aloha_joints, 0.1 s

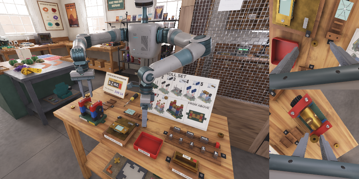R joints 87 12 -95 62 -90 84 9, 740 -58 143, 0 0 -100, 66 -75 0, 36. L joints 87 43 -106 83 -90 71 -26, 678 326 75, 1 0 -100, -92 -40 -1, 104. Torso joints 811. Base. Camera 1173 557 538, -76 -46 -46, -51 86 -1
[1.526, 0.746, -1.855, 1.446, -1.574, 1.247, -0.449, 0.81, 1.521, 0.205, -1.657, 1.079, -1.570, 1.464, 0.157, 0.28, 0.811, 0.000, 0.000, 0.000]

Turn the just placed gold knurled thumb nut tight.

[1.526, 0.746, -1.855, 1.446, -1.574, 1.247, -0.449, 0.81, 1.520, 0.205, -1.656, 1.080, -1.574, 1.465, -0.513, 0.28, 0.811, 0.000, 0.000, 0.000]
